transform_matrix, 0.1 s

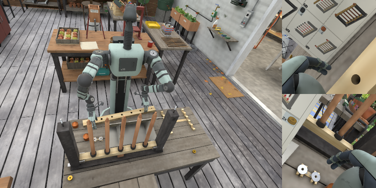R 384 -280 765, 11 21 -97, 97 -21 6, 74, tips 12 -4 105, 20 83 105, 5 83 105, -8 34 55. L 227 179 705, 0 0 -100, -99 -12 0, 74, tips 13 4 105, 20 -83 105, 5 -83 105, -8 -33 55. Base. Camera 1131 -265 1814, -67 29 -68, 26 95 15
right matrix: 0.196 0.975 0.108 0.384 0.954 -0.215 0.210 -0.280 0.228 0.062 -0.972 0.765; gripper: 0.074; thumb: 0.012 -0.004 0.105; index: 0.020 0.083 0.105; middle: 0.005 0.083 0.105; ring: -0.008 0.034 0.055
left matrix: 0.120 -0.993 0.000 0.227 -0.993 -0.120 -0.002 0.179 0.002 0.000 -1.000 0.705; gripper: 0.074; thumb: 0.013 0.004 0.105; index: 0.020 -0.083 0.105; middle: 0.005 -0.083 0.105; ring: -0.008 -0.033 0.055
base: 0.000 0.000 0.000

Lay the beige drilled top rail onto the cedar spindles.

right matrix: 0.039 0.998 0.050 0.330 0.993 -0.044 0.107 -0.270 0.109 0.046 -0.993 0.743; gripper: 0.075; thumb: 0.013 -0.005 0.105
left matrix: 0.117 -0.993 0.003 0.225 -0.993 -0.117 -0.001 0.178 0.001 -0.003 -1.000 0.694; ring: -0.008 -0.034 0.055
